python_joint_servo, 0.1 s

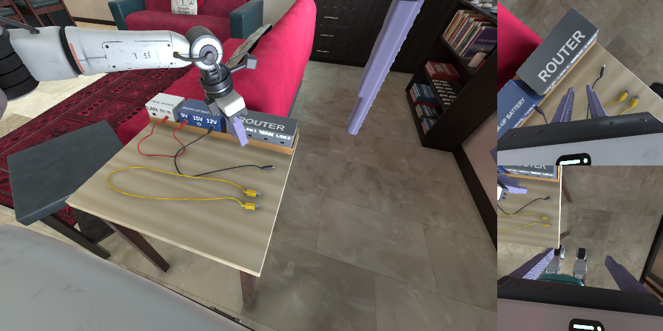R joints 138 25 -100 96 -46 97 -110, 364 -83 347, 0 0 -100, 0 -100 0, 128. L joints 100 47 -104 91 -85 68 6, 561 220 93, 22 -17 -96, -61 -79 0, 30. Torso joints 237. Base. Camera 143 29 483, 62 24 -75, 37 -93 0
right.servo_j([2.403, 0.439, -1.740, 1.668, -0.808, 1.700, -1.925])
right.gripper.move(0.128)
left.servo_j([1.740, 0.812, -1.810, 1.587, -1.484, 1.179, 0.107])
left.gripper.move(0.030)
torso.move(0.237)
base.move(0.000, 0.000, 0.000)

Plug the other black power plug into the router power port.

right.servo_j([2.405, 0.438, -1.739, 1.664, -0.806, 1.703, -1.926])
left.servo_j([1.727, 0.757, -1.808, 1.576, -1.435, 1.149, -0.060])
torso.move(0.235)
